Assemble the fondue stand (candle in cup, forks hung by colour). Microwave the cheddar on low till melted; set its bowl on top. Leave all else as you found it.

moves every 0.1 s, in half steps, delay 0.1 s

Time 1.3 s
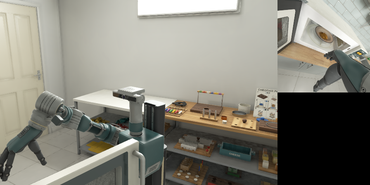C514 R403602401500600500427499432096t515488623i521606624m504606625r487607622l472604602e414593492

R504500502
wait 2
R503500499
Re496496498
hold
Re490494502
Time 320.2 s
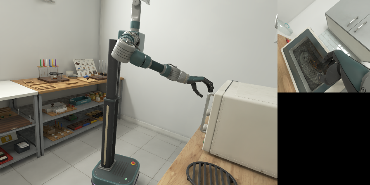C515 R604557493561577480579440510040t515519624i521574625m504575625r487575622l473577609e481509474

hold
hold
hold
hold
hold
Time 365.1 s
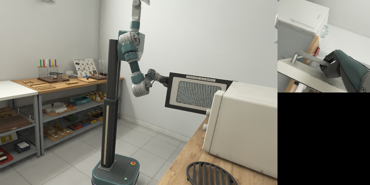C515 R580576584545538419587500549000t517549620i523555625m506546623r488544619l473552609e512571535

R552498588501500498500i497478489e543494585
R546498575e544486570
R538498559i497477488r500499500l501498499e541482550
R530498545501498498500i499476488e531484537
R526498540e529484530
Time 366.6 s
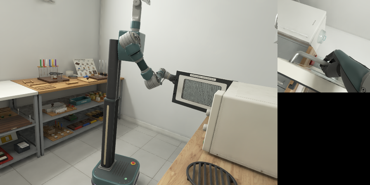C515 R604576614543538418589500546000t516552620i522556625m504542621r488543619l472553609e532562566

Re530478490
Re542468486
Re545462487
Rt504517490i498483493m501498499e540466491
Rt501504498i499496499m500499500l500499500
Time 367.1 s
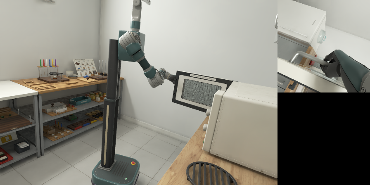C515 R604576614543538418588500547000t515552620i522556625m504542621r488543619l472553609e539557564

R492496510t500499500i500501500m500501500r500501500l500501500e501500503
Rt499499500i499501500m499502500r500502500l500502500e494506504
R493496508499498497500t499499500i500501499m499503500r500503500l500502500
Rt499498500i500501499m499504500r500503500l500502500
R495498507t499490502i500505499m498512502r499510501l500508500
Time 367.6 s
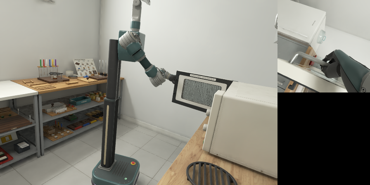C515 R604576615543538418588500547000t516550620i522559626m504543621r488544619l472555609e541555564

R495498507t499477503i500510500m499520503r498518503l500514500
R494496511t499475504i499513500m500526504r499522502l501519499
R488490521i499508500m501517502l501511500
R481486533i499503500m501509502r501510500l501505500
R478482541m501502501
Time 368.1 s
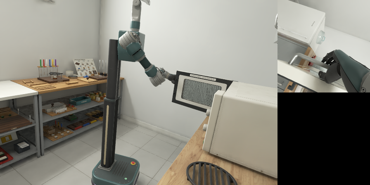C515 R603575618544537418588499547030t515526624i522572625m503569624r487567622l473574609e541555566

R478482541
R478480541t500499500e503488537
R480484535e508484531
R488490519e508488518
hold
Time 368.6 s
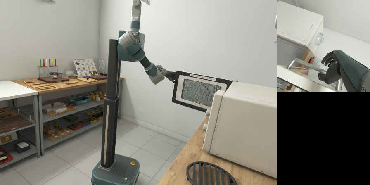C515 R598570628544537418588499547034t515523624i521572625m504571625r487571622l473574609e541553575

hold
hold
R498498499
hold
R496498499
hold
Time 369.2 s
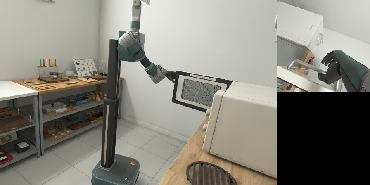C515 R598570629544537418588499547034t515523624i521572625m504571625r487571622l473574609e542552576

hold
R498500499
hold
R496500499t500499500i500501500m500501500r500502500l499501500
R474488501505496498500t500493500i500506500m500507500r500507500l499506500e486514492
R443472504512490496500t500488500i500512500m500512500r500512500l500512500e467536485
R417460505517486494500t500483500i500516500m500516500r500515500l500515499e447552482
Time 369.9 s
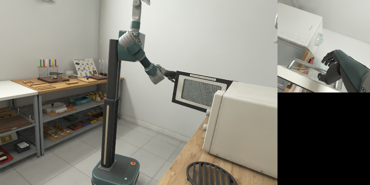C515 R594569629546539420587497549041t515519624i521575626m504575625r487576622l472578609e541553575

R407454503518486492500t500482500i500517500m500517500r500517500l500515497e448546485
R407456497515486493500t500482500i500515500m500518500r500516499l500514496e448542485
R410464489512484496500t500482499i500514500m500518500r500515500l500513494e445542481
R423490467499486502500i500510499l500510495e430548469
R440516439484490509500i500507499r500507500l500505497e415550453
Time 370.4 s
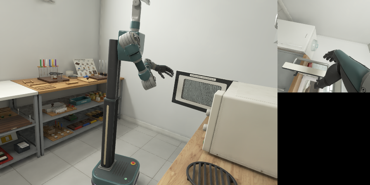C515 R572559629559547434579486560095t515491624i521601626m504603626r487601622l472601604e527566570

R453536420475494514500i500504499r500504500l500501500e402550444
R458540418473494515500e394542441
R458540420474494514500r500502500l499500500e390534441
R458540420472494513500e388524440
R465538416471492515500e412510433
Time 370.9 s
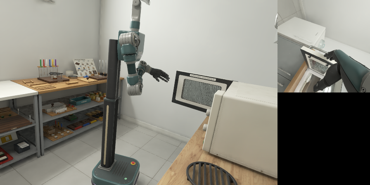C515 R560568608558540429575509566096t515488623i521606624m504606626r487607622l472603603e502577556

R478534412470492517500l500501500e451496420
R502526411470490517500l501500500e489486415
R526518414472488517500e512480417
R548508418474488518500
R558502421475488516500l500501500
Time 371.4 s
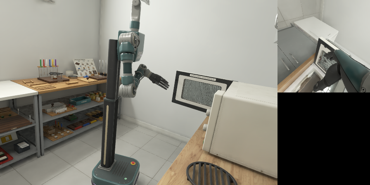C515 R559574585560529425565537566096t515488623i521606624m504606626r487607622l473604602e490576536

R561498425475488516500
R560498426475488516500
R560498426477488517500
R561498425477488517500e532454433
R561498425475488514500e531450435
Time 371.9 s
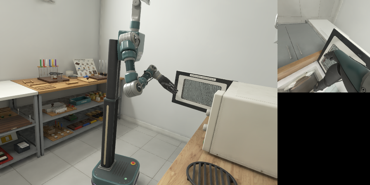C515 R575574565564522426550560562096t515488623i521606624m504606626r487607622l473603603e498568518

R561498425475486514500
R558498426477488517500
R558496426477488517500
R561498425475488516500
R561498425475486516500
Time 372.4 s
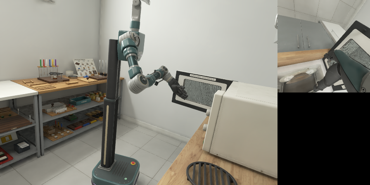C515 R592573544570516430534579551096t515488623i521606624m504606626r487607622l473603603e505555504

R561498425477486517500
R559496424477488517500
R559496424475488516500
R558496426475486516500
R560498426477486517500
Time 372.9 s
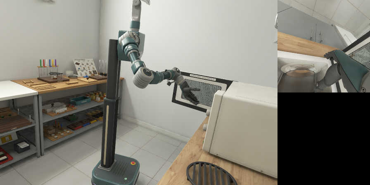C515 R608572523575512435515593534096t515488623i521606624m504606626r487607622l473603603e510544495

R561498425477488515500
R559496424477488515500
R559496424475488516500
R555496429477488517500
R552496436479488516500
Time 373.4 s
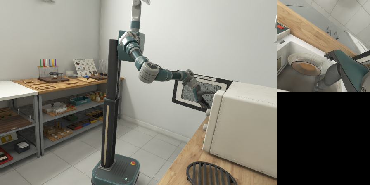C515 R624572503581510441498599514096t515488623i521606624m504606626r487607622l473603603e517535492

R533496457486492510500
R513498483
hold
hold
hold
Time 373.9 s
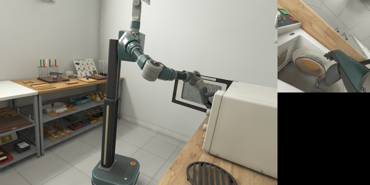C515 R630571495583510444492600506096t515488623i521606624m504606626r487607622l473603603e521532492

hold
R500500506
hold
hold
hold
R518506481499498497500
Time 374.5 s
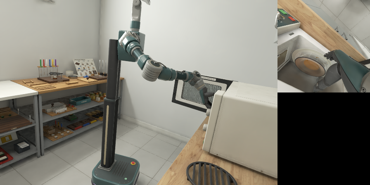C515 R630572496582510444492599506096t515488623i521606624m504606626r487607622l473603603e521532493

R538512461497498497500
R549516456497500497500
R547516466497500497500
R542514475
R536512479499500497500
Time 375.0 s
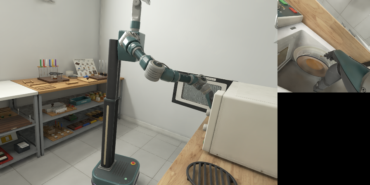C515 R639575487583507445494600504096t515488623i521606624m504606626r487607622l473603603e526532496

R531508480499500497500
R529506481497500497500
R525502486
R521502489499500497500
R519500490
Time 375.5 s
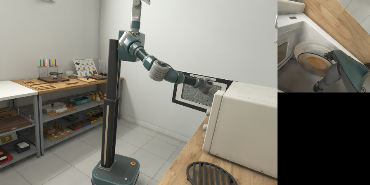C515 R648577481583504444496600502096t515488623i521606624m504606626r487607622l473603603e532532501

R516500491499500497500
R510500495
hold
hold
hold
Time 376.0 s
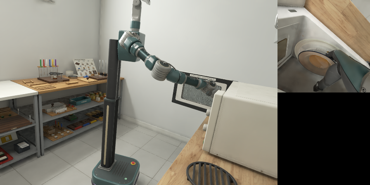C515 R652578479583503444498600502096t515488623i521606624m504605626r487607622l473603603e536532504

Rt500502500i500499500m501501499r500499500l499499501
Rt500511501i500494501r500494500l499495503
R499500502501500503500t500516501i500489501r500488500l500491505
R499502502t500516501i500485501m500501500r500489500l500491504
R499502502501500503500t500514500i500499500r500489500l501491504
